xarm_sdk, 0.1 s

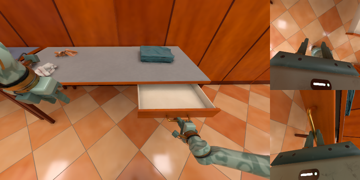R 489 -280 674, 89 0 -46, 46 1 89, 12. L 438 294 942, 27 0 -96, 1 -100 0, 44. Base. Head 0 45. Camera 221 0 1218, 71 0 -71, 0 -100 0
right.set_servo_cartesian([489.1, -279.7, 673.9, 117.4, 0.3, 90.1])
right.set_gripper_position(90)
left.set_servo_cartesian([438.5, 294.4, 942.0, 179.9, -15.5, 0.8])
left.set_gripper_position(342)
base.move(0.0, 0.0, 0.0)
head.move(0.1, 45.1)

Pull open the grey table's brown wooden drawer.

right.set_servo_cartesian([480.1, -278.8, 673.5, 117.8, -0.3, 90.1])
right.set_gripper_position(1)
left.set_servo_cartesian([437.7, 294.5, 942.4, 179.9, -15.6, 0.8])
base.move(0.2, 0.0, 0.0)
